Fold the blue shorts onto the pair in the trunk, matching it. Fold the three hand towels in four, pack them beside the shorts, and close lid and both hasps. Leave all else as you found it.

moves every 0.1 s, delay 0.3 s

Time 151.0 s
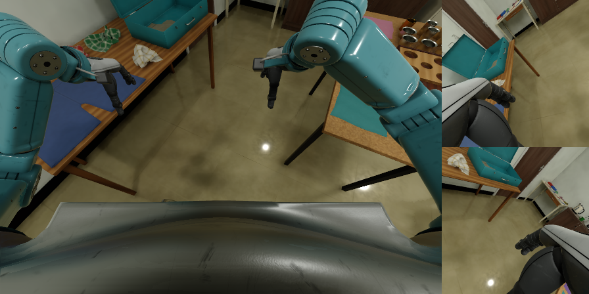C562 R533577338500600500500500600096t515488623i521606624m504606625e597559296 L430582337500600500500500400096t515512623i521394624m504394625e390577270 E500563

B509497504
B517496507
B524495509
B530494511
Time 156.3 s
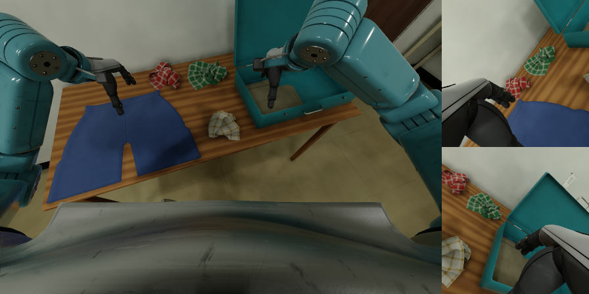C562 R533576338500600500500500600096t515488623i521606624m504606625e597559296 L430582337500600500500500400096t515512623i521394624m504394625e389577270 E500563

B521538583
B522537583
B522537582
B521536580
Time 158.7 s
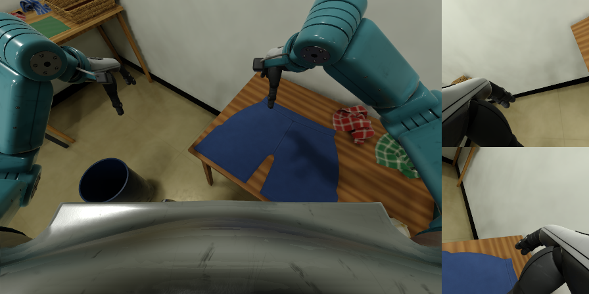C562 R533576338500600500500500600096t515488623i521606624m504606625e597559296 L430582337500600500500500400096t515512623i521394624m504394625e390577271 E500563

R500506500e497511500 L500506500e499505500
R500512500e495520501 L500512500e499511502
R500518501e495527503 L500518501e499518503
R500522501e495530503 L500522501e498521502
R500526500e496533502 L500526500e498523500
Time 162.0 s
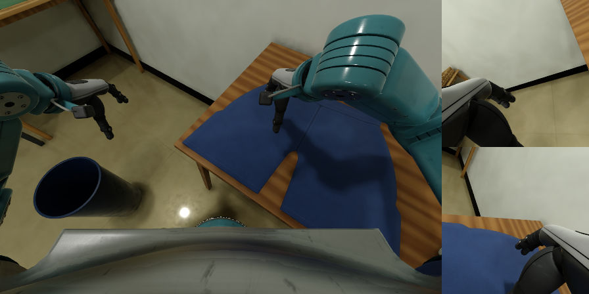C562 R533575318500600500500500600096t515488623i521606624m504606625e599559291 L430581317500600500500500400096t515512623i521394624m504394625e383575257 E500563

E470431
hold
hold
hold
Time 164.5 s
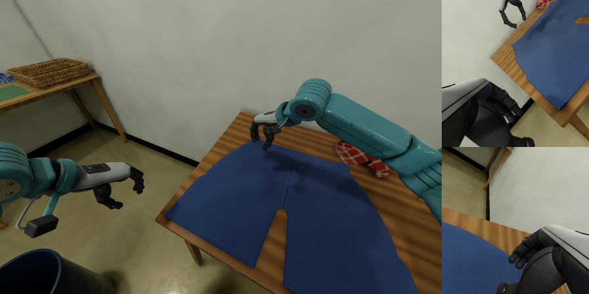C542 R533585352500600499454501589035t515522624i521571626m504572625e604557293 L441589302500600500440500420037t515480624i521428626m504428625e383580241 E491543

R506506521500493500500 L514504501500518500500m500499500
R506507520500493500500 L514505501500517500500
R506508520501494500500 L514507500500517499500
R505509520501494500500 L514507500500518499500
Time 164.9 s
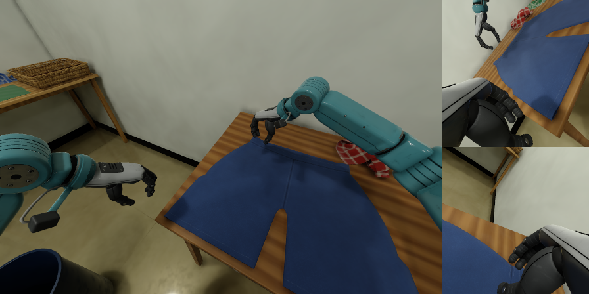C542 R536588361500600499445501584034t515522624i521571625m504571625e602558295 L448590303500600500421500439031t515476624i521431625m504429625e386581246 E491543

R505510520500494500500 L514509500500518500500
R505511519500494500500 L514510501500518500500
R504512519500494500500 L513510501500518500500
R503513518501493500500 L513510500500518500500
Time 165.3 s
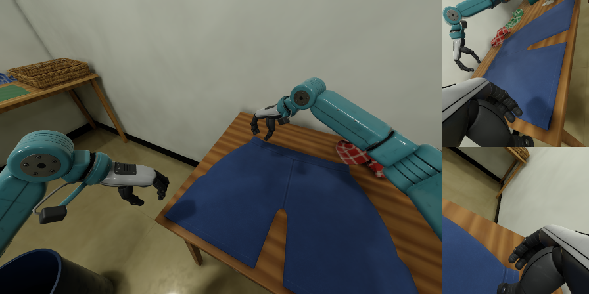C542 R538591370500600500437500578034t515522624i521572625m504571625e599558297 L454592303500600500408500461034t515478625i521429625m504428625e390582251 E491543

R503513518501493500500 L513511500500517500500
R503513517500494500500 L513512501500517500500
R503513517500494500500 L512513500500517500500
R502513514501494500500 L510512500500516500500
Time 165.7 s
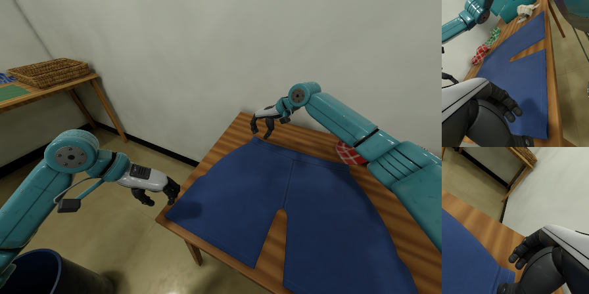C542 R540596378500600500430500571034t515522624i521572625m504571625e593559300 L460597303500600500401500486034t515478625i521429625m504428625e394583255 E491543

R501512512501495500500 L509510500500514500500
R501509510500497500500 L507508500500511500500
R501506507500498499500 L505506500500508500500
R500503503 L502503500500504500500
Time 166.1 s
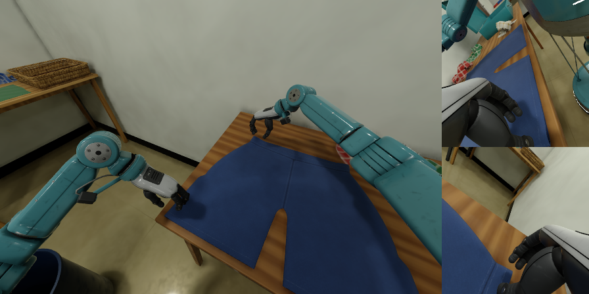C542 R541602384500600500424500565034t515522624i521572625m504571625e585559303 L464602303500600500401500510034t515478625i521429625m504428625e399584260 E491543

R500501501500499500500
hold
R500500500 L500500500
R500502500 L500501500
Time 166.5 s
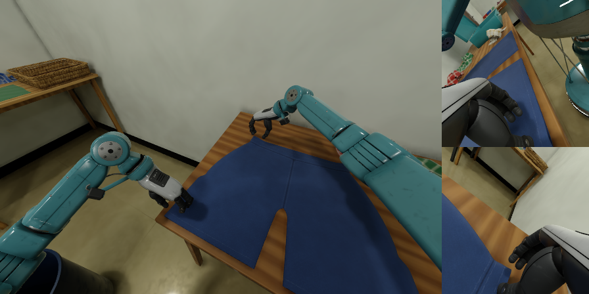C542 R541604387500600500422500563034t515522624i521572625m504571625e580558305 L466604303500600500402500520034t515478625i521429625m504428625e402584262 E491543

R499508500 L500508500
R498514500501500500500 L500515500
R498518501 L499518500
R498517501 L499517500
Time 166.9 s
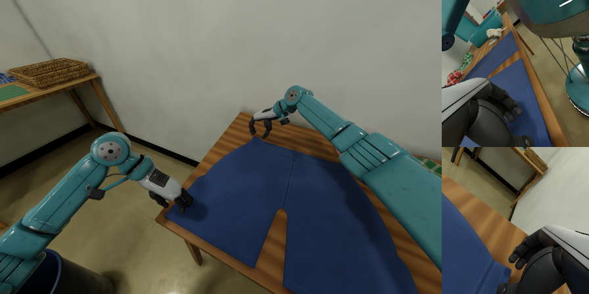C542 R541605387500600500422500563034t515522624i521572625m504571625e580558305 L466604303500600500402500520034t515478625i521429625m504428625e402584262 E491543

R498511500 L499511500
L500504500
hold
hold
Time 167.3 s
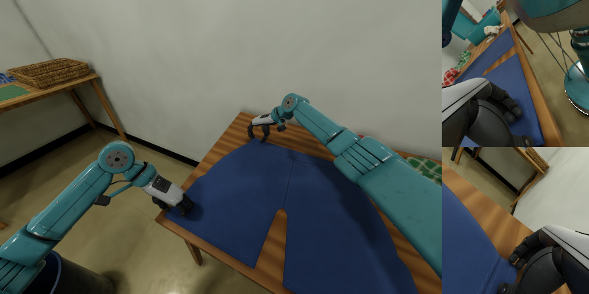C542 R540611387500600500422500562034t515522624i521572625m504571625e578560305 L466612303500600500402500520034t515478625i521429625m504428625e402586259 E491543

hold
R500501500 L500501500
R500503500 L500503500
R500504500 L500504500
R500503500 L500503500
R500503500 L500503500
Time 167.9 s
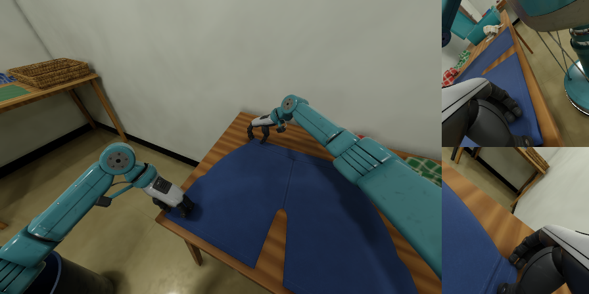C542 R540612387500600500422500563034t515522624i521572625m504571625e578561305 L466612303500600500402500520034t515478625i521429625m504428625e402587259 E491543

R500504500 L500504500
R500504500t500500501 L500505500
hold
L499504500m500500501
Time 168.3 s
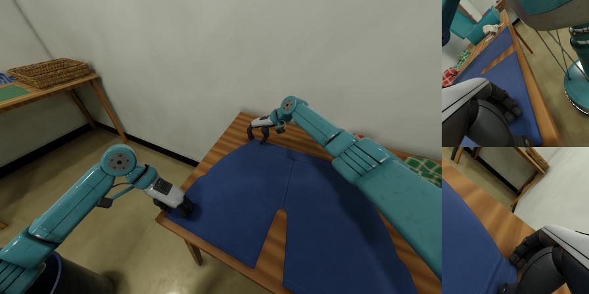C542 R540613387500600501422500563034t515522624i521572625m504571625e577561305 L466613303500600500402500520034t515478625i521429625m504429625e402587259 E491543

R500505500 L499503501i500499500
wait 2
Rt500504500i500497500m500498500 Lt500496500i500502500m500503500
Rt500506500i500495500m500495500 Lt500494500i500504500m500505500
R500504500
R500504500500500500500t500507499i500495500m500495500 Lt500495500i500504500m500505500
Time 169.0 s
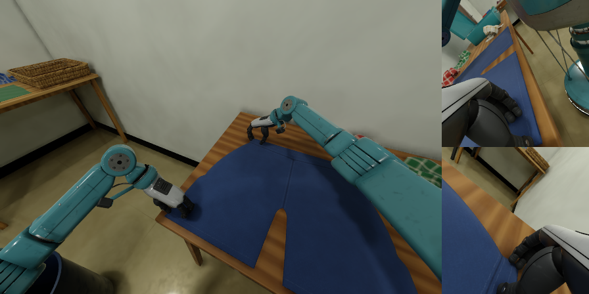C542 R540613387500600500422500563034t515522625i521572625m504571625e577561305 L466613304501600500402501520034t515478625i521429625m504429625e402587259 E491543

Rt500501499i500495500m500495500 L499504500t500495500i500504500m500505500
Ri500495500m500495500 Lt500495500i500504500m500505500
Ri500495500m500495500 Lt500495500i500504500m500505500
Ri500494500m500495500 L498503500t500495500i500504500m500505500
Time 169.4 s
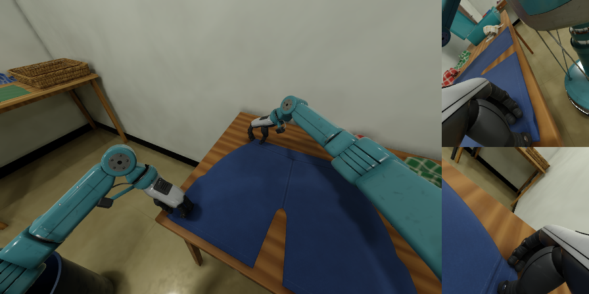C542 R540613387500600500422500563026t515525625i521566625m504566625e577561305 L466613303501600500402501520024t515472625i521433625m504433625e402587259 E491543

R500504500i500494500m500495500 Lt500495500i500505500m500505500
Ri500494500m500495500 Lt500495500i500505500m500506500
Ri500493499m500495500 L498504501t500495500i500505500m500506500
Ri500493499m500495500 Lt500494500i500506500m500506500
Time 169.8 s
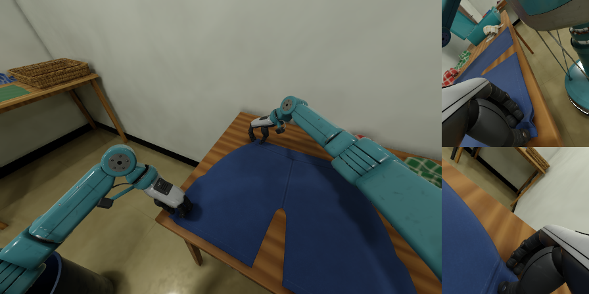C542 R540613387500600500422500563021t515524624i521560626m504560625e577561305 L466613303501600500402501520015t515467625i521436625m504437626e402587259 E491543

R500505500i500493499m500495500 Lt500494500i500506500m500501500
Rm500495500 Lt500493499i500506499m500500499
Ri500495499m500495500 Lt500492499i500507499m500499499
Ri500495499m500495500 Li500503499
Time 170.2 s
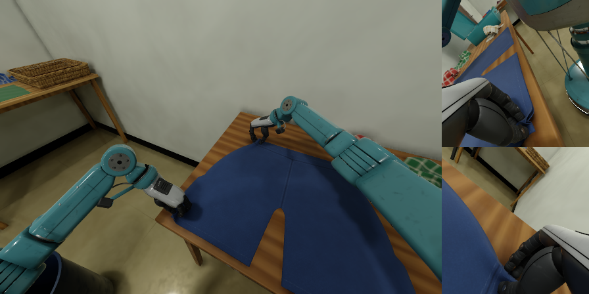C542 R540613387500600501422500563014t515524624i521554625m504554625e577561305 L466613304501600500402501520005t515462625i521441626m504442626e402587259 E491543

Rt500507499i499497499m500499499 Lt500495499m500501500
Rt501519496i498490496m500496498 L499504500t501487495i500511496m500505498
R501504500t503530491i498483492m501493496 Lt503476489i499518493m500509497
Rt503531489i498482491m501492496 Lt504469484i498524490m501511495
